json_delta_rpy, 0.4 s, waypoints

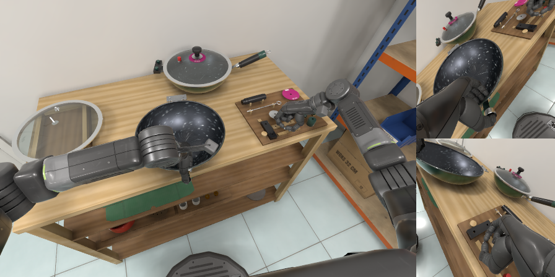R 514 -382 43, -13 15 -98, 76 65 0, 0, tips 17 35 107, 19 54 108, 7 45 67, -10 42 60, -21 41 54. L 368 -4 90, -23 -6 -97, -96 17 22, 43, tips 15 -16 125, 21 -77 125, 4 -72 126, -12 -71 122, -27 -71 109. Base. Head -10 52. Camera 66 -15 631, 60 -11 -79, -17 -98 0

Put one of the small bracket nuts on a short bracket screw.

{"right": {"position": {"x": -0.1, "y": -0.8, "z": 9.5}, "rotation": {"roll": 0.1, "pitch": 0.1, "yaw": 0.0}, "thumb": {"thumb_x": 0.2, "thumb_y": 3.1, "thumb_z": -1.3}, "index": {"index_x": 0.4, "index_y": -2.9, "index_z": -1.7}, "middle": {"middle_x": 0.0, "middle_y": -1.0, "middle_z": 1.0}, "ring": {"ring_x": 0.0, "ring_y": -1.0, "ring_z": 1.2}, "little": {"little_x": 0.4, "little_y": 0.0, "little_z": -0.1}}, "left": {"position": {"x": 0.1, "y": -0.2, "z": -0.7}, "rotation": {"roll": -0.1, "pitch": 0.0, "yaw": -0.1}, "grip": 0.30, "thumb": {"thumb_x": 0.0, "thumb_y": -12.4, "thumb_z": -1.9}, "index": {"index_x": 0.0, "index_y": 4.9, "index_z": -0.4}, "middle": {"middle_x": 0.3, "middle_y": 3.4, "middle_z": -0.6}, "ring": {"ring_x": 0.1, "ring_y": 1.1, "ring_z": 0.2}, "little": {"little_x": 0.1, "little_y": 0.2, "little_z": 0.0}}, "base": {"forward": 0.0, "left": 0.1, "turn_left": 0.0}}
